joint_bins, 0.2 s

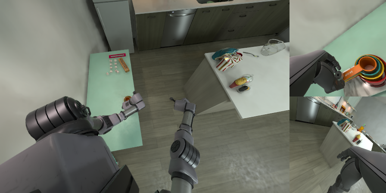R joints 47 -23 17 140 35 -141, 617 89 207, 0 0 -100, 100 0 0, 96, tips 15 -12 123, 26 105 124, 5 106 125, -16 106 122, -40 102 103. L joints -5 6 76 -8 -105 156, 233 386 110, 0 0 -100, 92 -38 0, 29, tips 15 -25 124, 22 -69 125, 5 -69 125, -11 -40 66, -27 -38 59. Torso joints 790. Base. Camera 195 48 1030, 24 33 -92, 81 -59 0

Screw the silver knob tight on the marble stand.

128 128 128 128 128 128 255 128 128 128 128 128 128 128 128 128 128 128 128 128 128 128 127 127 129 124 130 123 60 128 127 128 128 131 128 128 131 128 128 128 128 128 128 128 128 128 128 128
